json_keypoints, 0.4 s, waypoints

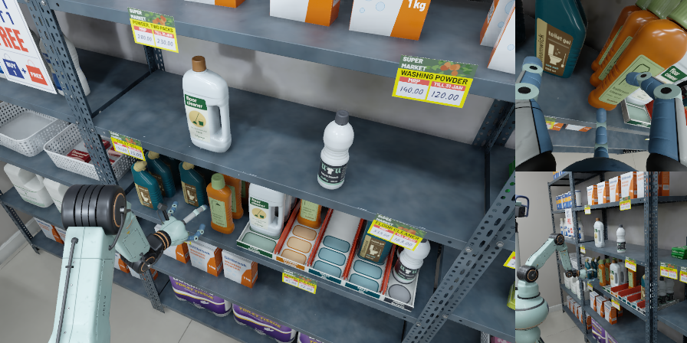R 604 139 108, 96 -15 -25, -16 -99 0, 107, tips 0 -93 141, 42 25 147, -37 22 147. Base. Camera -39 -378 1071, 66 30 -69, 41 -91 0
{"arm": {"points": [489.4, 157.4, 137.9, 614.3, 201.9, 108.1, 594.1, 76.0, 108.1], "thumb": [0.0, -93.3, 141.4], "index": [41.9, 24.8, 146.8], "middle": [-37.4, 21.7, 146.7]}, "base": [0.0, 0.0, 0.000]}

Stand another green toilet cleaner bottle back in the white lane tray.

{"arm": {"points": [508.7, 212.0, 137.6, 633.7, 256.0, 106.4, 612.2, 129.2, 106.3], "thumb": [0.0, -94.3, 141.4], "index": [41.7, 25.1, 147.6], "middle": [-37.4, 21.8, 146.7]}}
